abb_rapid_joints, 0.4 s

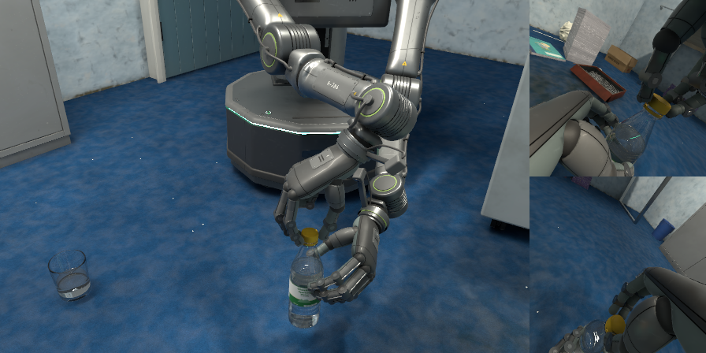R joints 65 -7 32 -30 -103 105, 785 -124 279, 0 0 -100, 5 -100 0, 27, tips 18 32 148, 28 77 149, 8 78 149, -12 48 78, -25 46 71. L joints 37 -10 42 66 -23 -5, 779 -115 177, 16 -89 -42, -98 -17 -1, 49, tips 17 -24 148, 25 -91 149, 5 -91 148, -15 -86 144, -32 -90 130. Torso joints 171. Camera 1418 -242 772, -86 5 -51, 6 100 0
T_ROB_R: MoveAbsJ [64.9,-7.4,32.0,-29.9,-103.5,104.7], vmax, fine, tool0;
T_ROB_R: g_MoveTo 27.2;
T_ROB_R: Set_thumb [17.9,32.4,147.9];
T_ROB_R: Set_index [28.2,76.6,149.0];
T_ROB_R: Set_middle [7.8,78.1,149.1];
T_ROB_R: Set_ring [-11.6,47.6,78.5];
T_ROB_R: Set_little [-25.2,46.2,70.8];
T_ROB_L: MoveAbsJ [36.5,-10.3,41.8,66.4,-22.6,-4.6], vmax, fine, tool0;
T_ROB_L: g_MoveTo 49.1;
T_ROB_L: Set_thumb [17.5,-23.9,147.9];
T_ROB_L: Set_index [24.6,-90.8,149.4];
T_ROB_L: Set_middle [4.7,-90.8,148.3];
T_ROB_L: Set_ring [-15.0,-86.1,144.4];
T_ROB_L: Set_little [-32.4,-89.6,129.9];
Set_torso [170.7];

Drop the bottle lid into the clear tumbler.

T_ROB_R: MoveAbsJ [53.1,-9.0,55.3,-36.8,-99.0,77.6], vmax, fine, tool0;
T_ROB_R: g_MoveTo 26.3;
T_ROB_R: Set_thumb [17.9,31.4,147.9];
T_ROB_R: Set_index [28.2,70.4,149.0];
T_ROB_R: Set_middle [7.8,79.6,148.8];
T_ROB_R: Set_ring [-11.7,47.7,78.4];
T_ROB_R: Set_little [-24.9,46.1,70.9];
T_ROB_L: MoveAbsJ [36.5,-10.3,41.9,66.3,-22.7,-4.4], vmax, fine, tool0;
T_ROB_L: g_MoveTo 34.1;
T_ROB_L: Set_thumb [19.5,-54.5,139.8];
T_ROB_L: Set_index [25.0,-73.1,145.9];
T_ROB_L: Set_middle [5.2,-82.8,146.3];
T_ROB_L: Set_ring [-14.5,-81.7,143.5];
T_ROB_L: Set_little [-32.5,-89.7,130.1];
